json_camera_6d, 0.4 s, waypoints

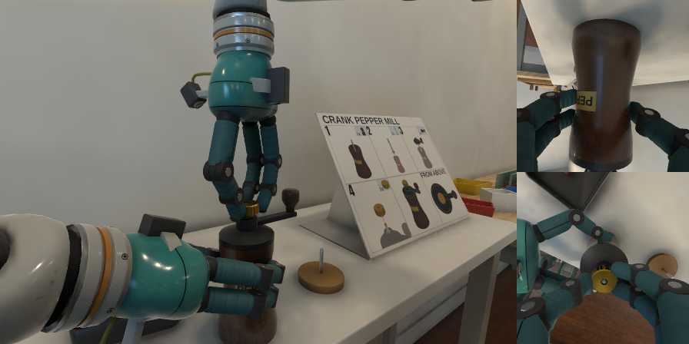R -13 32 270, 0 99 17, 46 -15 87, 17, tips 0 -18 145, 12 16 146, -12 16 146. L -17 109 280, 57 28 77, -78 -10 62, 47, tips 0 32 145, 12 -31 146, -12 -33 146. Base. Camera 230, 0 -99 -17
{"right": {"position": [-0.013, 0.032, 0.270], "rotation": [-0.888, -0.074, 0.454, 0.460, -0.153, 0.875], "gripper": 0.017, "thumb": [0.000, -0.018, 0.145], "index": [0.012, 0.016, 0.146], "middle": [-0.012, 0.016, 0.146]}, "left": {"position": [-0.017, 0.109, 0.280], "rotation": [-0.246, 0.956, -0.161, -0.781, -0.097, 0.617], "gripper": 0.047, "thumb": [0.000, 0.032, 0.145], "index": [0.012, -0.031, 0.146], "middle": [-0.012, -0.033, 0.146]}, "base": [0.000, 0.000, 0.000]}

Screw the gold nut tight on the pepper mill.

{"right": {"position": [-0.014, 0.031, 0.271], "rotation": [-0.119, -0.168, 0.979, 0.993, -0.026, 0.116], "gripper": 0.002, "thumb": [0.000, -0.001, 0.138], "index": [0.012, 0.004, 0.142], "middle": [-0.012, 0.006, 0.142]}, "left": {"position": [-0.017, 0.110, 0.280], "rotation": [-0.248, 0.956, -0.158, -0.781, -0.101, 0.616], "gripper": 0.031, "thumb": [0.000, 0.000, 0.133], "index": [0.012, -0.006, 0.140], "middle": [-0.012, -0.008, 0.139]}, "base": [0.000, 0.000, 0.000]}
